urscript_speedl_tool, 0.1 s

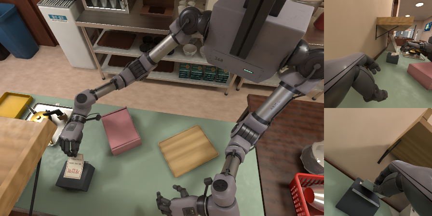R -391 760 265, -9 74 -66, -9 -67 -74, 0, tips 15 44 124, 21 55 126, 5 56 125, -11 51 121, -29 51 109. L 21 745 105, -45 72 52, 86 20 47, 56, tips 15 -11 125, 24 -82 126, 5 -82 125, -14 -82 122, -36 -83 109. Base. Camera 885, 0 83 56, 100 0 0

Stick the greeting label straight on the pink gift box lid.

speedl(in_tool([0.001, 0.046, -0.114, 0.01, 0.03, 0.03]), a=5) # right
rq_move(255) # right
set_thumb([0.004, 0.012, -0.004]) # right
set_index([0.000, -0.009, -0.004]) # right
set_middle([0.000, 0.000, 0.000]) # right
set_ring([0.000, 0.000, 0.000]) # right
set_little([0.000, 0.000, 0.000]) # right
speedl(in_tool([0.000, 0.000, 0.000, 0.00, 0.00, 0.00]), a=5) # left
rq_move(105) # left
set_thumb([0.000, 0.000, 0.000]) # left
set_index([0.000, 0.000, 0.000]) # left
set_middle([0.000, 0.000, 0.000]) # left
set_ring([0.000, 0.000, 0.000]) # left
set_little([0.000, 0.000, 0.000]) # left
set_base([0.000, 0.000, 0.00])
